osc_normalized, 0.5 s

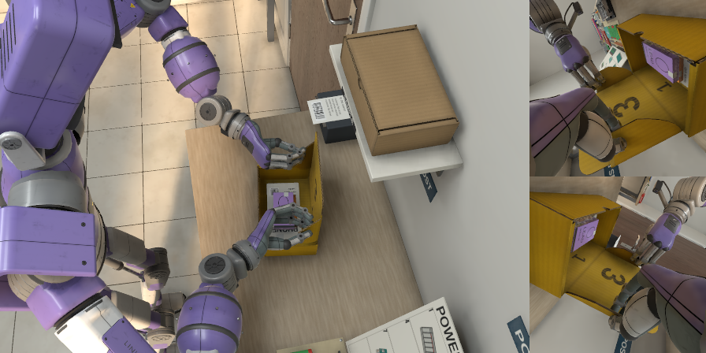R 476 -98 160, 98 -11 -17, 12 99 0, 1, tips 16 41 122, 21 55 124, 4 58 125, -13 65 121. L 499 92 162, 98 -11 -17, 11 99 0, 0, tips 16 -42 122, 20 -55 125, 4 -56 124, -13 -54 122. Base. Camera 323 -522 1214, 7 47 -88, 98 -18 -2

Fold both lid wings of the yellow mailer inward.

[-0.008, 0.068, -0.018, -0.001, -0.002, -0.060, 1.00, -0.001, 0.006, 0.001, -0.003, -0.010, 0.001, 0.004, -0.007, -0.002, 0.000, -0.006, 0.000, 0.001, 0.026, -0.009, -0.005, -0.004, -0.066, 1.00, -0.001, -0.009, -0.003, 0.003, 0.010, -0.010, 0.000, 0.000, 0.000, 0.000, 0.013, 0.000, 0.000, 0.000, 0.000]
